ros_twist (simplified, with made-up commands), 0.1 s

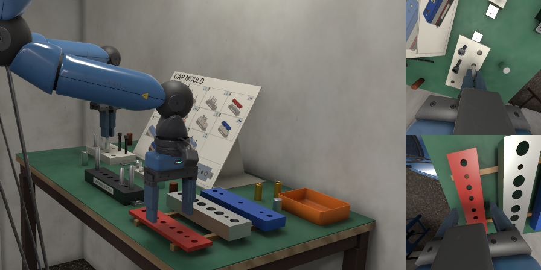R 288 -305 50, 0 0 -100, 100 0 0, 74. L 437 279 84, 0 0 -100, -98 -21 0, 9. Base. Camera -248 -1121 415, 59 78 -21, 81 -59 4

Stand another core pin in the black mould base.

right_twist: {linear: {x: 0.000, y: 0.000, z: 0.000}, angular: {x: 0.00, y: 0.00, z: 0.00}}
right_gripper: {position: 0.074}
left_twist: {linear: {x: -0.043, y: -0.112, z: 0.077}, angular: {x: 0.00, y: 0.00, z: 0.00}}
left_gripper: {position: 0.000}
cmd_vel: {linear: {x: 0.000, y: 0.000}, angular: {z: 0.00}}
